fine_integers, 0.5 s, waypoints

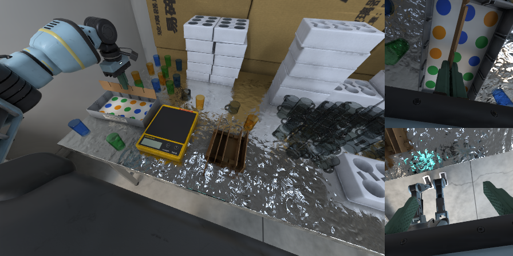R 327 -257 324, 0 0 -100, 0 -100 0, 110. L 605 470 130, -2 0 -100, -100 -5 2, 2. Base. Head 18 52. Camera 208 23 473, 59 19 -79, 30 -95 0
32708,-25696,32367,-31411,26,-14,11000,60471,46992,12968,22717,-21550,-246,173,0,0,0,3098,9042

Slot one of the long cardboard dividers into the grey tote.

32713,-25722,32335,-31410,26,-4,11000,60904,48832,10852,22621,-21785,-187,0,-3,19,1,3097,9042
